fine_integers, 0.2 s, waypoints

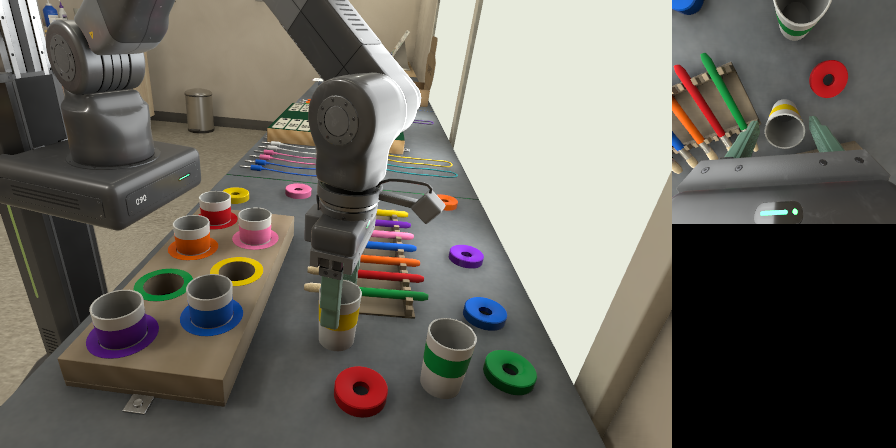R 594 -227 66, 0 0 -100, 0 -100 0, 72. Camera 693 -635 382, -23 86 -46, 95 30 7
59365,-22703,6575,-31404,-41,6,7164

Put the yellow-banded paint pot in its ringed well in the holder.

59379,-22676,6495,-31408,-41,-5,4764
